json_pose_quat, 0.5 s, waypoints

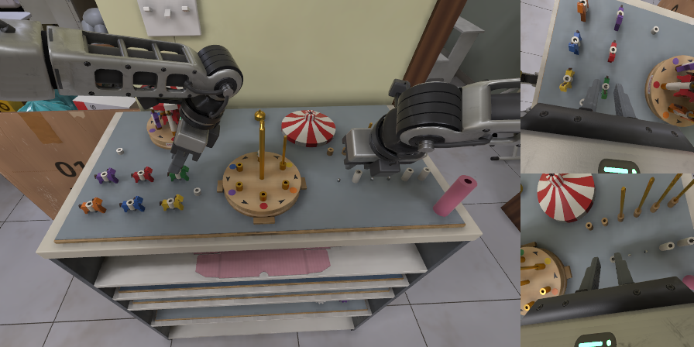R 464 -206 71, 48 -1 -87, -2 -100 0, 26. L 482 155 68, -1 50 -86, 100 2 0, 26. Base. Head -2 48. Camera 119 -3 430, 67 -2 -74, -3 -100 0
{"right": {"position": [0.464, -0.206, 0.071], "rotation": [0.002, 0.968, -0.007, 0.250], "gripper": 0.026}, "left": {"position": [0.482, 0.155, 0.068], "rotation": [0.185, -0.676, -0.689, -0.183], "gripper": 0.026}, "base": [0.000, 0.000, 0.000], "head": [-0.027, 0.838]}

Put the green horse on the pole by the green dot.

{"right": {"position": [0.463, -0.216, 0.061], "rotation": [-0.003, 0.966, 0.009, 0.259]}, "left": {"position": [0.482, 0.155, 0.065], "rotation": [0.185, -0.677, -0.689, -0.183]}, "head": [-0.029, 0.838]}
